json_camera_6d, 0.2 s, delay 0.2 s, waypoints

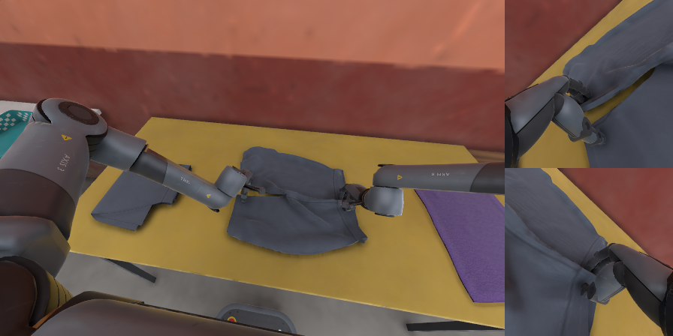R 349 137 706, 1 66 75, 14 -74 65, 25, tips 18 32 121, 26 72 124, 6 76 123, -15 76 121. L -25 88 748, 0 66 75, -16 74 -66, 78, tips 17 0 124, 28 -94 125, 6 -94 124, -17 -95 121. Base. Head 9 49. Camera 827, 0 -66 -75
{"right": {"position": [0.349, 0.137, 0.706], "rotation": [-0.990, -0.102, 0.100, 0.143, -0.743, 0.654], "gripper": 0.025, "thumb": [0.018, 0.032, 0.121], "index": [0.026, 0.072, 0.124], "middle": [0.006, 0.076, 0.123], "ring": [-0.015, 0.076, 0.121]}, "left": {"position": [-0.025, 0.088, 0.748], "rotation": [0.988, 0.113, -0.107, -0.155, 0.739, -0.655], "gripper": 0.078, "thumb": [0.017, 0.000, 0.124], "index": [0.028, -0.094, 0.125], "middle": [0.006, -0.094, 0.124], "ring": [-0.017, -0.095, 0.121]}, "base": [0.000, 0.000, 0.000], "head": [0.151, 0.850]}

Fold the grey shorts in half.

{"right": {"position": [0.349, 0.140, 0.708], "rotation": [-0.990, -0.103, 0.100, 0.143, -0.749, 0.646], "gripper": 0.037, "thumb": [0.017, 0.019, 0.124], "index": [0.027, 0.076, 0.124], "middle": [0.006, 0.078, 0.124], "ring": [-0.015, 0.077, 0.121]}, "left": {"position": [-0.025, 0.090, 0.752], "rotation": [0.987, 0.116, -0.109, -0.159, 0.737, -0.657], "gripper": 0.058, "thumb": [0.017, -0.016, 0.125], "index": [0.027, -0.084, 0.126], "middle": [0.006, -0.088, 0.124], "ring": [-0.016, -0.088, 0.121]}, "base": [0.000, 0.000, 0.000], "head": [0.168, 0.840]}
